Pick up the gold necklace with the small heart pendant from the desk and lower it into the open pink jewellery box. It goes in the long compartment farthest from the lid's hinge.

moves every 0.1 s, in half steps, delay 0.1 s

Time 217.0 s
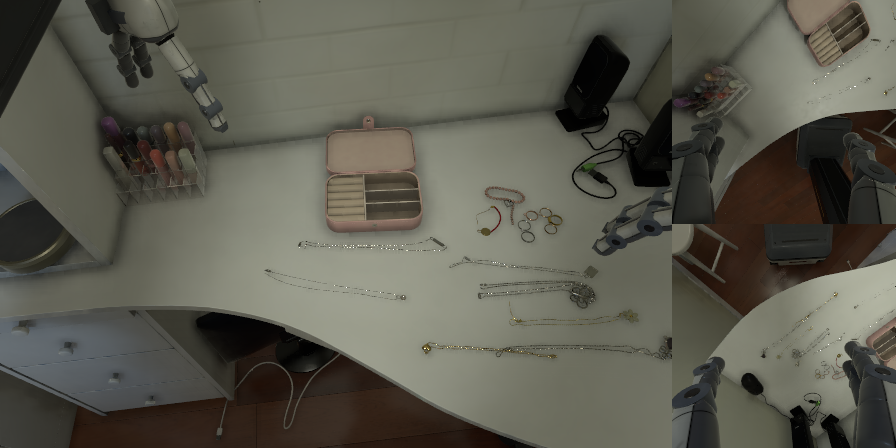C555 R572587294500600500423500563126t500425646i512574647m488574647e557531273 L449586358500600499577500436126t500575645i512426647m488426647e443531334

R499498498 L499498498
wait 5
L499496498
hold
hold
L500498496t500499500i500501500m500501500
L505502493t500491500i500509500m500509500
L512508489502502499500t500488500i500512500m500512500
L523516484502504499500t500489500i500511500m500511500
L536524477502506499500t500492500i500511500m500511500
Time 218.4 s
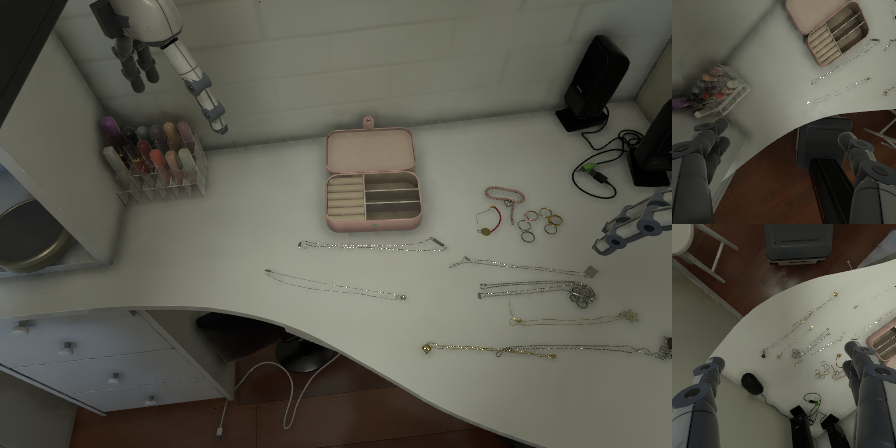C555 R571587294500600500423500563126t500425646i512574647m488574647e557531273 L450587357500600499577500436121t500570646i512432647m488432647e444532333

L550534470500508500500t500493500i500511500m500511500
L560544463500510500500t500494500i500511500m500511500
L570550458500512500500t500494500i500511500m500511500
L576554455500514500500t500494499i500511496m500511496
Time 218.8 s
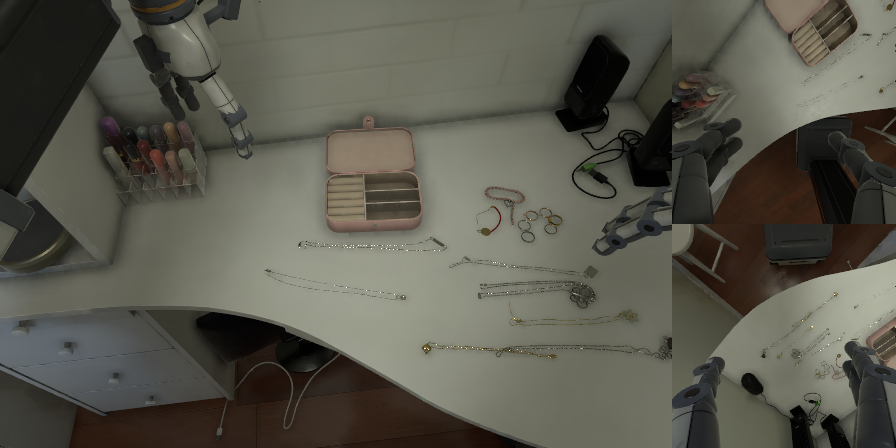C555 R572587294500600500423500563126t500425646i512574647m488574647e557531273 L460595351500600500573500432093t500557646i512448647m488448647e452538328

L579556453500514500500t500493499i500511492m500511492
L578558451499512498500t500492500i500513486m500513486
L577558452501512497500t500491496i500512487m500512487
L578556454501514497500t500491493i500511492m500511492
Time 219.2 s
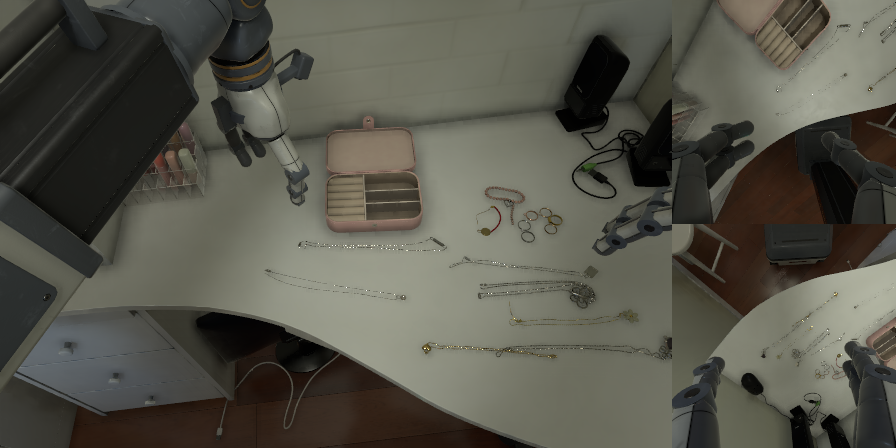C555 R572587294500600500423500563126t500425646i512574647m488574647e557531273 L477608342499600500566500425069t500549645i512463639m488463639e466548320

L579556453500514500500t500491490i500510497m500510497
L579556453500514500500t500488487i500511499m500511499
L577558452499514498500t500489491i500506500m500506500
L577558452499514498500t500492495i500505500m500505500
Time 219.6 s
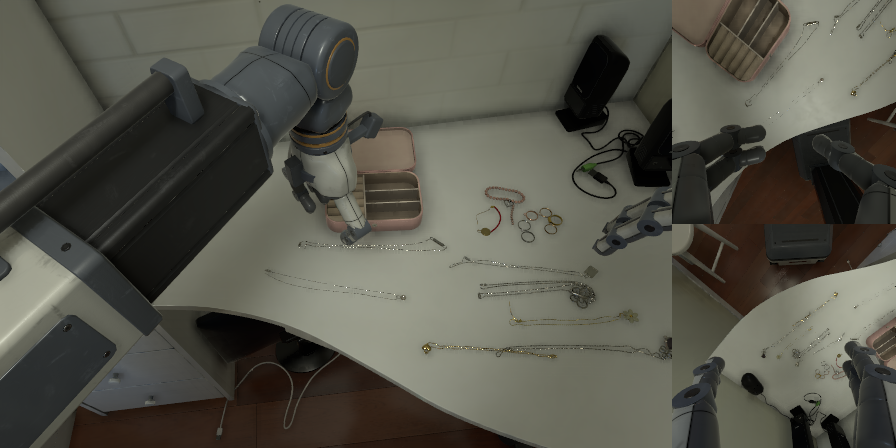C555 R572587294500600500423500563126t500425646i512574647m488574647e557531273 L494620332499600500558501418042t500536635i512476631m488476631e480559312

L578556454501512497500t500494499
L578556454501512497500t500495500
L577556452500514500500t500494500
L575556453500514500500t500496499i500501499m500501499
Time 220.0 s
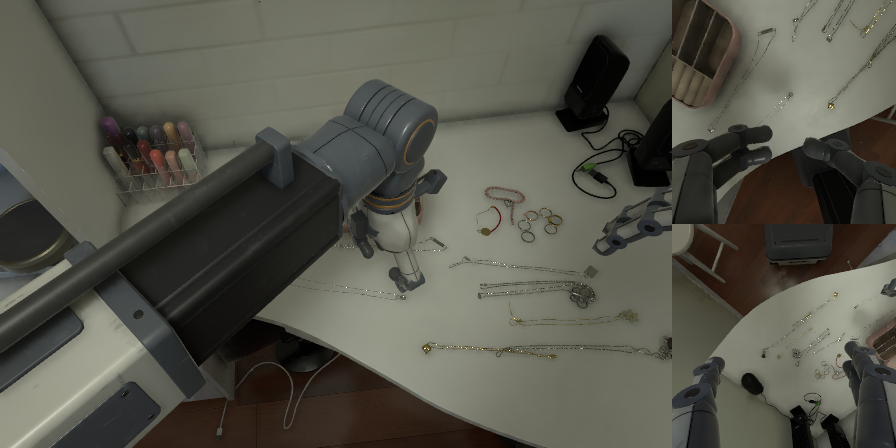C555 R572587294500600500423500563126t500425646i512574647m488574647e557531273 L511634323500600500550500413028t500526630i512481631m488481631e494570305

L565556456499512498500t500494498i500504498m500504498
L552556460499512498500t500499500i500501500m500501500
L537552466501512497500t500496499i500503499m500503499
L522544473501510497500t500499501i500498501m500498501
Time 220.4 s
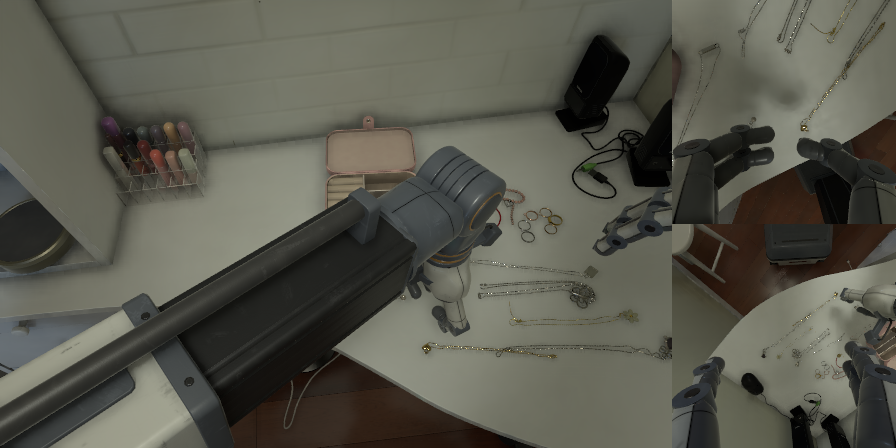C555 R572587294500600500423500563126t500425646i512574647m488574647e557531273 L526646314499600500541500409020t500521629i512483630m488483630e507580298

L508536480500506500500
L497528486500504500500
L493518490
L493510495499502498500
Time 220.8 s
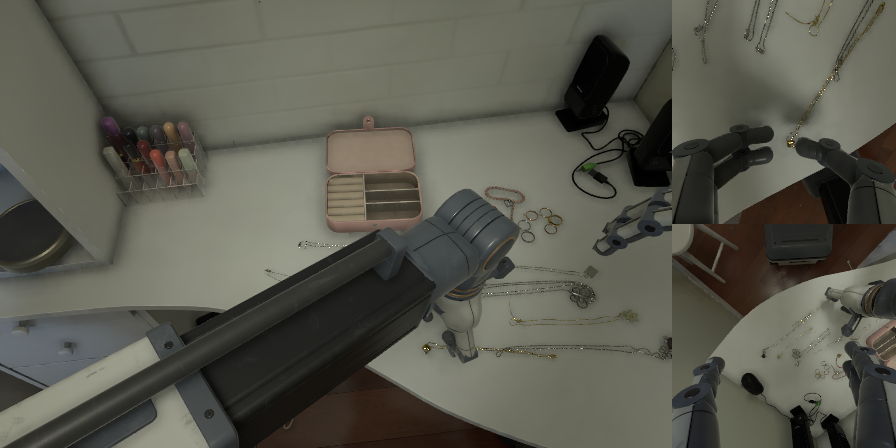C555 R572587294500600500423500563126t500425646i512574647m488574647e557531273 L529655310499600500536500407020t500520629i512482630m488482630e509588295

hold
R499496498 L497498499
hold
hold
hold
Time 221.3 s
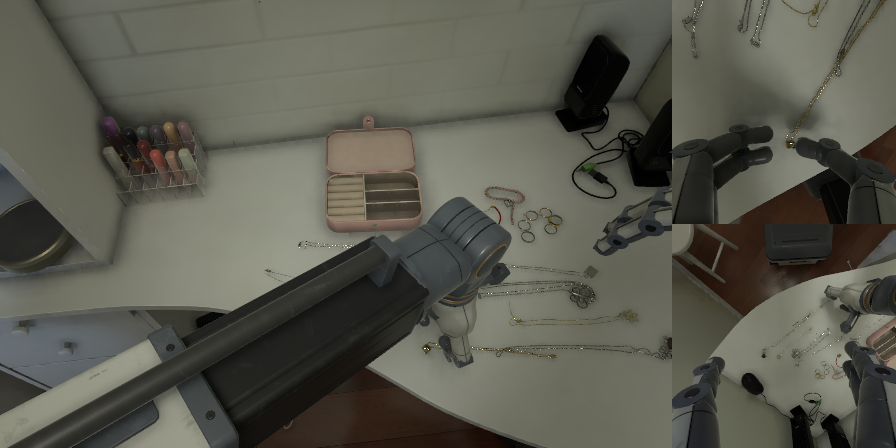C555 R572587293500600500423500563126t500425646i512574647m488574647e557531273 L528657309500600500535500406021t500520630i512482631m488482631e508589295

hold
L496496497
hold
hold
L499496498
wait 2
L499500498
L498504496500502500500
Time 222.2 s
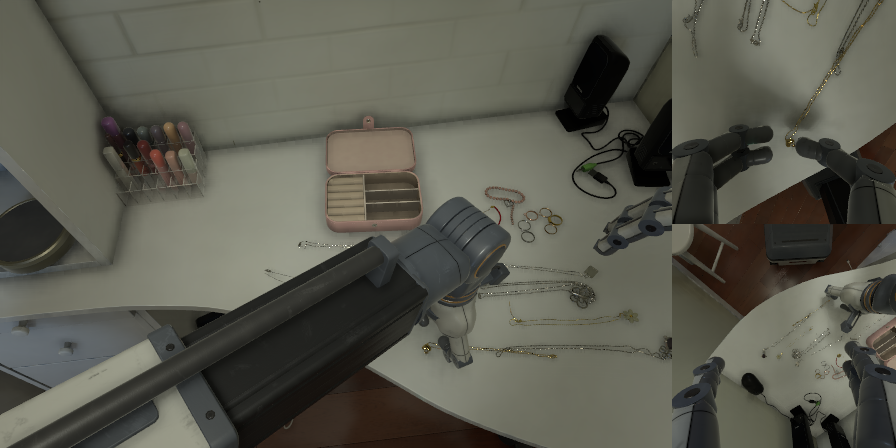C555 R572587293500600500423500563126t500425646i512574647m488574647e557531273 L528657309500600500535500406021t500520630i512482631m488482631e508589294

L498506492500504500500
L498506492500504500500
L498506492500504500500
L496506493502504499500
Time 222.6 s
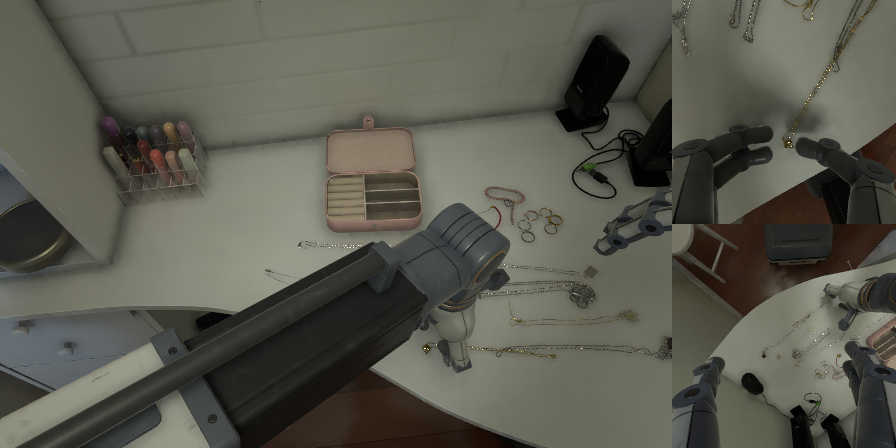C555 R572587293500600500423500563126t500425646i512574647m488574647e557531273 L528658308500600499533499406021t500520630i512482631m488482631e508590293

L496506493502504499500
L498506492500504500500
L497506495
L496506496
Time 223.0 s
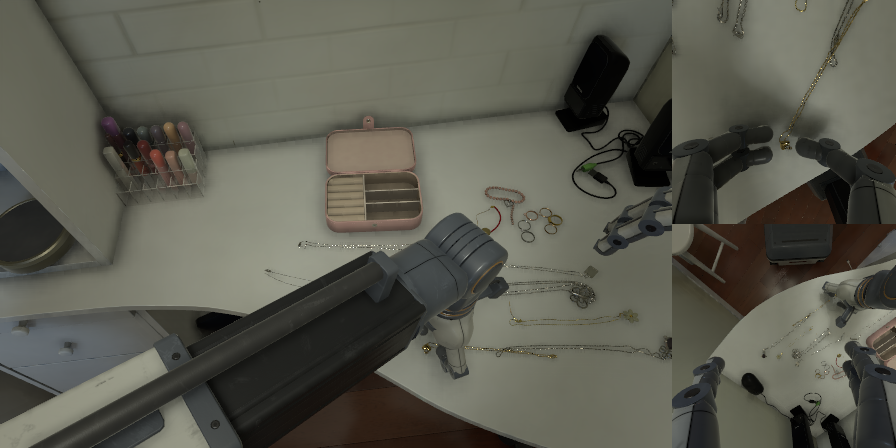C555 R572587293500600500423500563126t500425646i512574647m488574647e557531273 L527660306500600500530500405021t500520630i512482631m488482631e507592292

L495506498
L495504498
L495504498
L495504498
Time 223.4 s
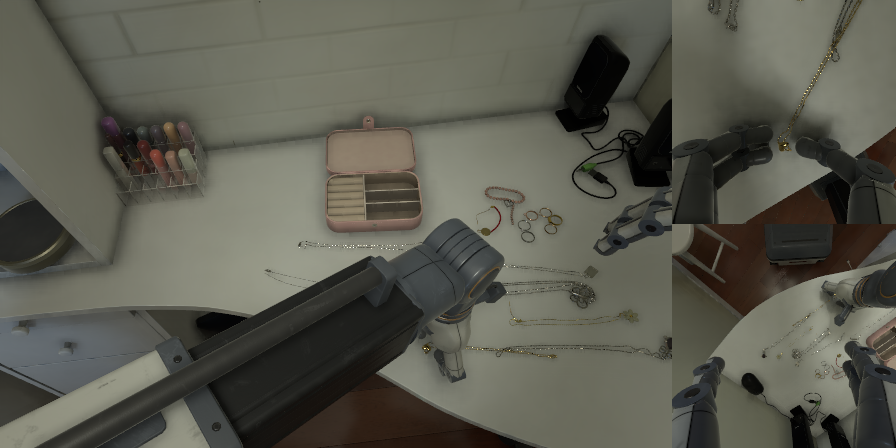C555 R572587293500600500423500563126t500425646i512574647m488574647e557531273 L527662306500600500530500405021t500520630i512482631m488482631e507593292

L495504498
L495504498
L494504496
L494504496
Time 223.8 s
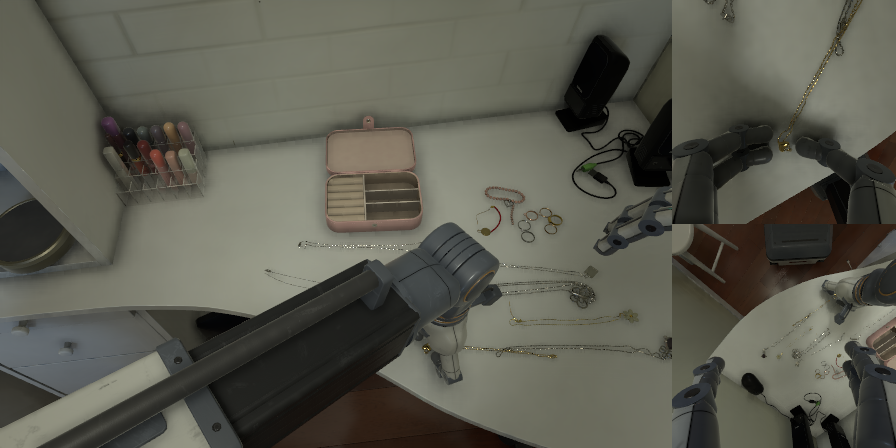C555 R572587293500600500423500563126t500425646i512574647m488574647e557531273 L526663306500600500530500405021t500520630i512482631m488482631e506594292

L499498498
hold
hold
hold
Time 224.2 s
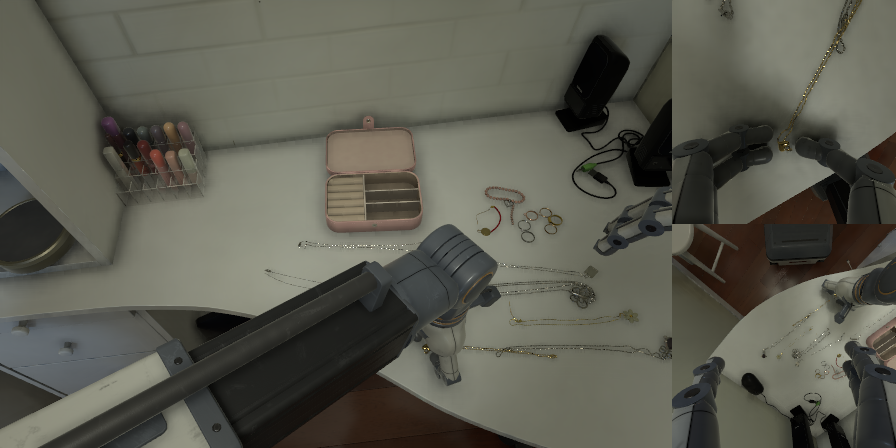C555 R572587293500600500423500563126t500425646i512574647m488574647e557531273 L525664305500600500530500405021t500520629i512482631m488482630e506594291

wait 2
Lt500499500i500501500m500501500
L500502500t500495500i500505500m500505500
L501504502
L500504500t500496500i500505500m500505500
Lt500497501i500505501m500504501
L499504498m500504501
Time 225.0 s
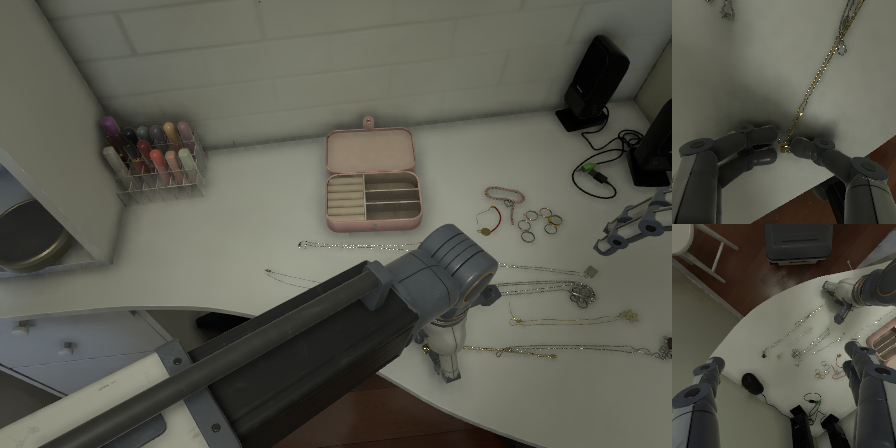C555 R572587293500600500423500563126t500425646i512574647m488574647e557531273 L526664306500600500530500405011t500515629i512487630m488487630e506595292

Lt500497501i500504501m500504501
Lt500497500i500505500m500505500
Lt500496500i500505500m500505500
Lt500501500i500505500m500500501
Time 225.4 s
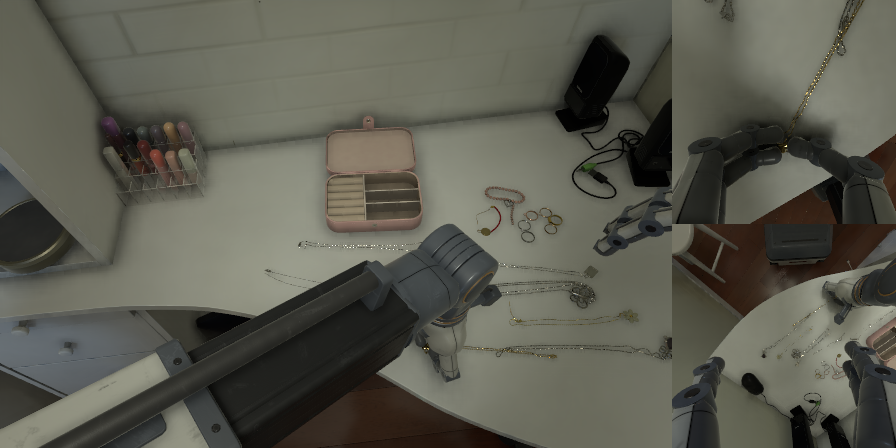C555 R572587293500600500423500563126t500425646i512574647m488574647e557531273 L526664306500600500530500405003t500512629i512492630m488491630e506595292

Li500505500
Li500505500
Li500504501m500498501
L499498498t500498500i500499500m500501500
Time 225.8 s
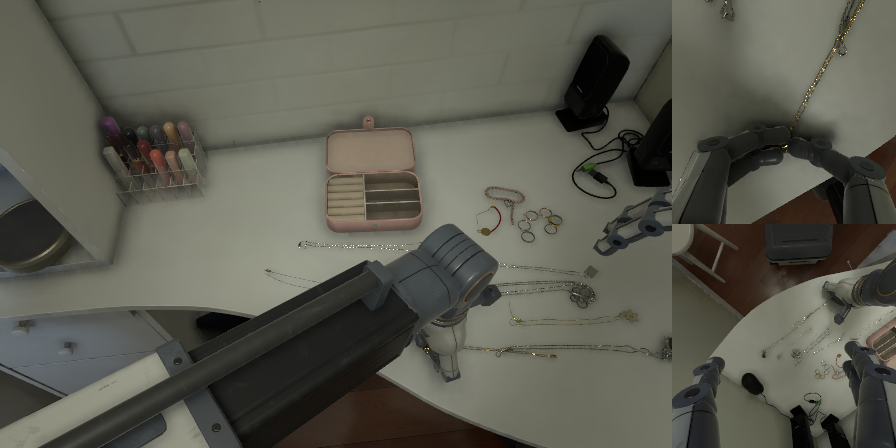C555 R572587293500600500423500563126t500425646i512574647m488574647e557531273 L526664306500600500530500405000t500512628i512498630m488492630e506595292

L499494498t500497500i500499500m500502500
L499488498
L497482499
L497476499t500497499i500501500m500503499
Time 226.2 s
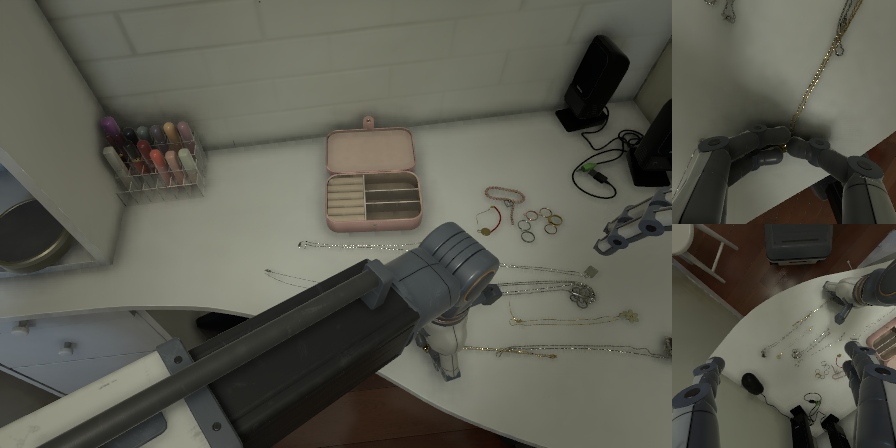C555 R572587293500600500423500563126t500425646i512574647m488574647e557531273 L526663306500600500530500405000t500511629i512498630m488492630e506594292

L500474500
L499472498
L499472498
hold
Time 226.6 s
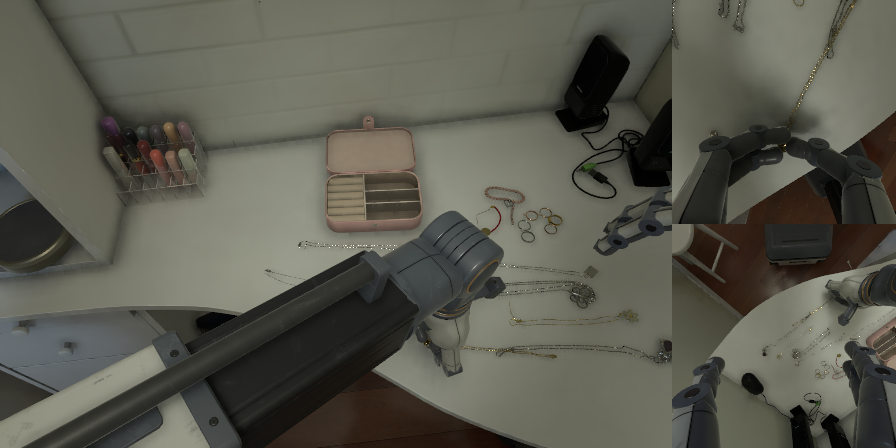C555 R572587293500600500423500563126t500425646i512574647m488574647e557531273 L526658306500600500530500405000t500510629i512498630m488492631e506590291

L500492500
hold
hold
hold
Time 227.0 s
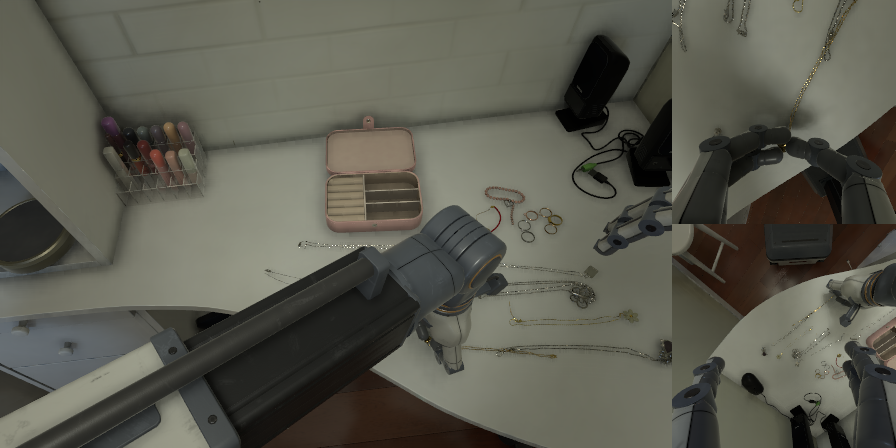C555 R572587293500600500423500563126t500425646i512574647m488574647e557531273 L526656306500600500530500405000t500510629i512498630m488492631e506588292

hold
hold
hold
L497488499500496500500
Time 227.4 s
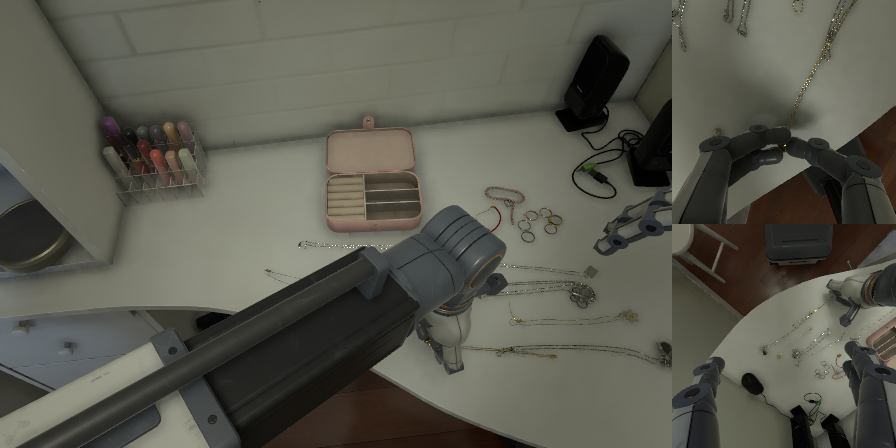C555 R572587293500600500423500563126t500425646i512574647m488574647e557531273 L526656306500600500530500405000t500510629i512498630m488492631e506588292

L497474499500492500500
L499454498500486500500
L499436498500478500500
L499420498500474500500
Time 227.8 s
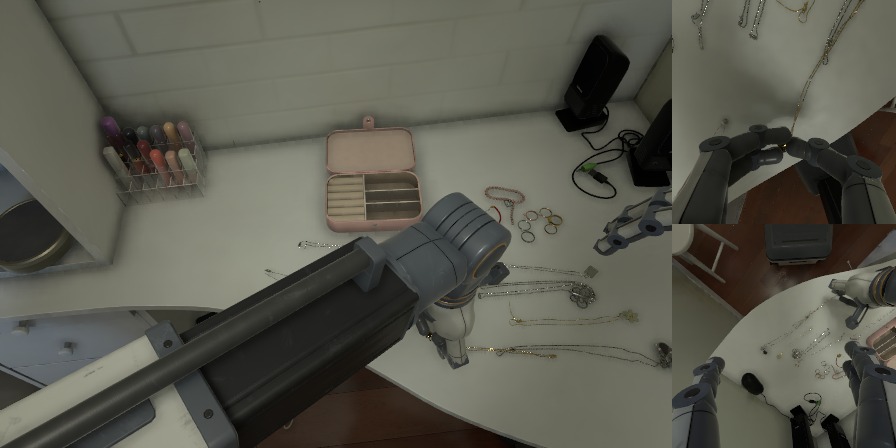C555 R572587293500600500423500563126t500425646i512574647m488574647e557531273 L526651306500600500535500407000t500510629i512498630m488492631e506584291

L499410498500474500500
L499406498500474500500
L497404499500472500500
L497404504500472500500
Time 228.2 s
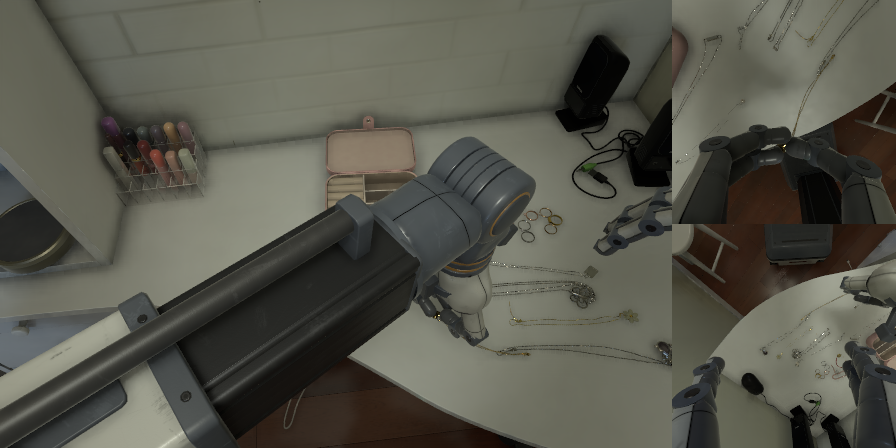C555 R572587293500600500423500563126t500425646i512574647m488574647e557531273 L526630306500600500555500417000t500510629i512498630m488492631e505569291

L497406508500474500500
L495408516498474501500
L493414526498474501500
L490428539500472500500
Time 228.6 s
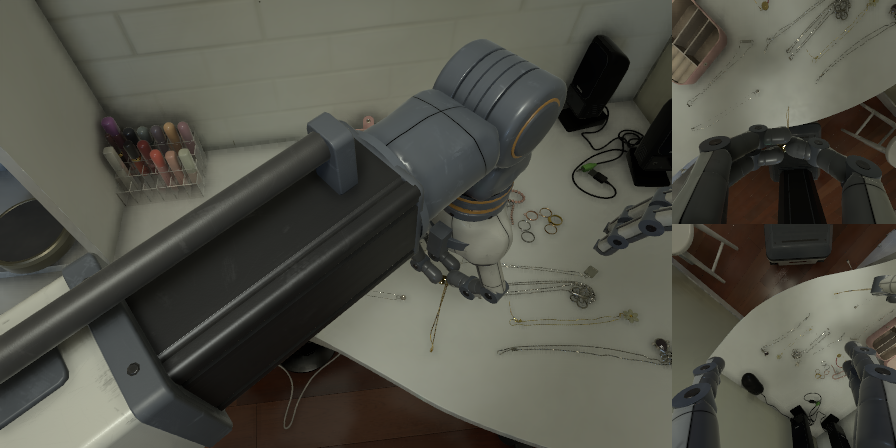C555 R572587293500600500423500563126t500425646i512574647m488574647e557531273 L525611309500600500571500429000t500510629i512498630m488492631e505553293

L488444551500472500500
L485466564500474500500
L483482573500474500500
L479492582500474500500
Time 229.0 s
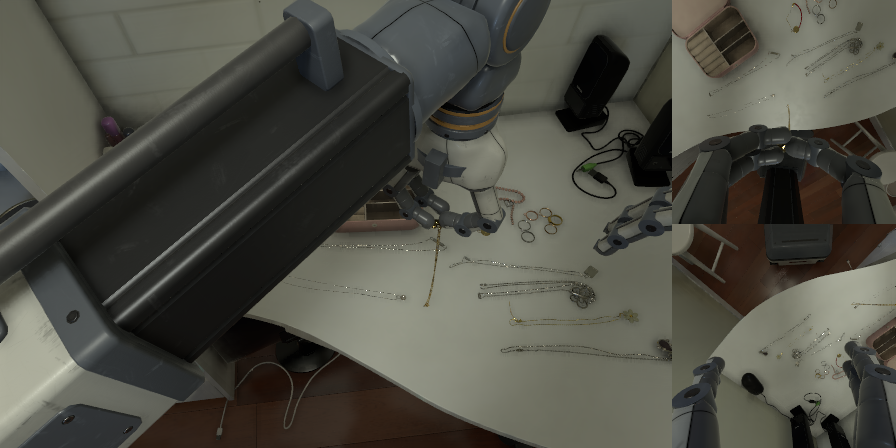C555 R572587293500600500423500563126t500425646i512574647m488574647e557531273 L523601319500600500582499443000t500510629i512498630m488492631e503543302

L478496590501472502500
L477498592501472502500
L477498592502474499500
L478498590502474499500
